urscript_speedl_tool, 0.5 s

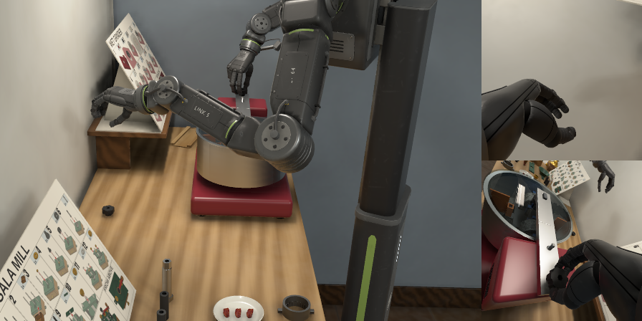R 30 549 1771, 1 100 2, -56 3 -83, 23, tips 11 23 103, 21 60 105, 5 58 104, -8 34 52, -18 33 46. L -285 491 1324, -53 82 22, 75 58 -32, 22, tips 12 -22 104, 18 -57 106, 3 -57 106, -11 -58 102, -23 -59 92. Base. Camera 795, 2 40 91, 100 -5 0

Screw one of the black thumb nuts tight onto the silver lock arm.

speedl(in_tool([0.000, 0.000, -0.001, 0.02, 0.01, 1.73]), a=5) # right
rq_move(227) # right
set_thumb([0.001, 0.003, -0.002]) # right
set_index([-0.001, -0.002, -0.002]) # right
set_middle([0.000, 0.000, 0.000]) # right
set_ring([-0.001, 0.002, -0.006]) # right
set_little([-0.001, 0.002, -0.006]) # right
speedl(in_tool([0.001, -0.001, 0.001, 0.00, 0.00, 0.00]), a=5) # left
rq_move(184) # left
set_thumb([0.000, 0.000, 0.000]) # left
set_index([0.000, 0.000, 0.000]) # left
set_middle([0.000, 0.000, 0.000]) # left
set_ring([0.000, 0.000, 0.000]) # left
set_little([0.000, 0.000, 0.000]) # left
set_base([0.000, 0.000, 0.000])
